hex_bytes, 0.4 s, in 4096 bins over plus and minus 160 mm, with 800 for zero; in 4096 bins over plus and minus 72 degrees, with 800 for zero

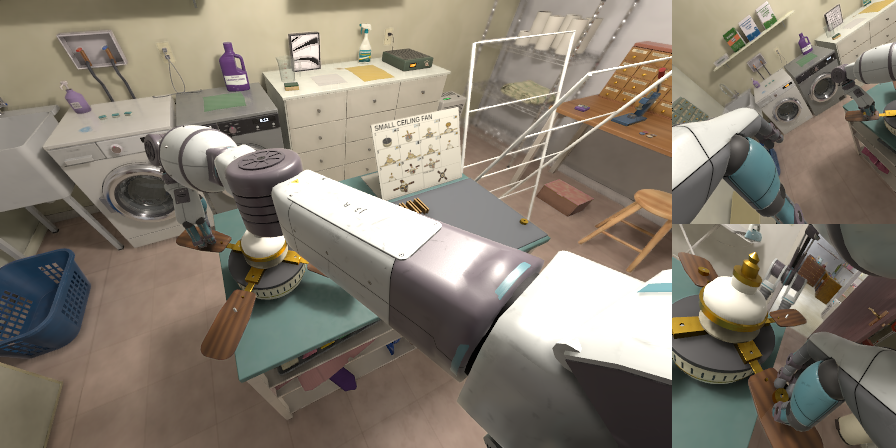R -383 566 498, 0 100 0, 32 0 -95, 18, tips 21 37 154, 34 77 156, 9 74 156. L -593 132 62, 0 100 0, 42 0 -91, 119, tips 21 14 152, 30 -130 154, 6 -130 154. Base. Head -25 46. Camera 690, 0 72 69, 100 0 0

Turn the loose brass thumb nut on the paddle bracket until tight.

80A80380B8097FFC01FEB82495F78F7E87737CA7F47967B5800800800800800800000800800800800800800800800800800800800800800
